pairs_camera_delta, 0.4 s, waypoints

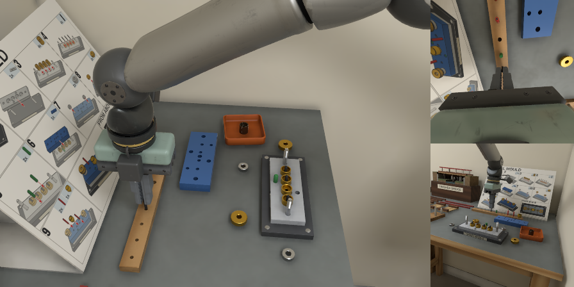R -119 86 650, 0 77 64, 100 6 -7, 4. Base. Camera 532, 0 -77 -64

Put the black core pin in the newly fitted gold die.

position x=+52 y=-33 z=-19 rotation rx=+0.0 ry=+0.0 rz=-0.1 grip=-4 | base forward=+0 left=+0 turn_left=+0.0
